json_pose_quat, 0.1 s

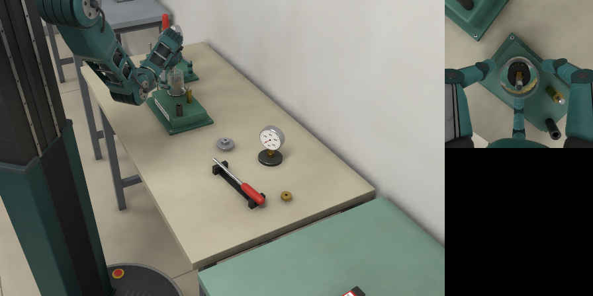R 84 563 120, 6 38 -92, 79 -58 -19, 79, tips 0 -48 152, 41 24 152, -41 24 153. Base. Camera 607 -807 896, -19 77 -60, 97 24 0
{"arm": {"position": [0.084, 0.563, 0.120], "rotation": [0.162, -0.882, -0.428, -0.110], "gripper": 0.079, "thumb": [0.000, -0.048, 0.152], "index": [0.041, 0.024, 0.152], "middle": [-0.041, 0.024, 0.153]}, "base": [0.000, 0.000, 0.000]}

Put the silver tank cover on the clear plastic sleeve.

{"arm": {"position": [0.084, 0.564, 0.141], "index": [0.041, 0.023, 0.152], "middle": [-0.042, 0.024, 0.153]}}
